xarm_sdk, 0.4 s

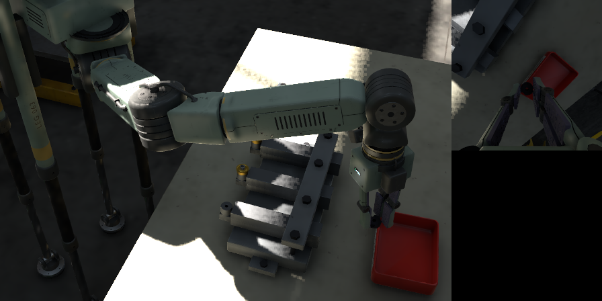R 874 78 120, 10 2 -100, 42 90 6, 23. Base. Camera 1134 -553 895, -50 51 -70, 72 70 0
arm.set_servo_cartesian([873.7, 78.4, 120.2, 176.6, 4.5, 154.8])
arm.set_gripper_position(162)
base.move(0.0, 0.0, 0.0)

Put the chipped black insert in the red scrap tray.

arm.set_servo_cartesian([928.3, 108.1, 91.8, 175.2, 7.6, 154.6])
arm.set_gripper_position(145)
base.move(-0.2, 0.0, 0.0)
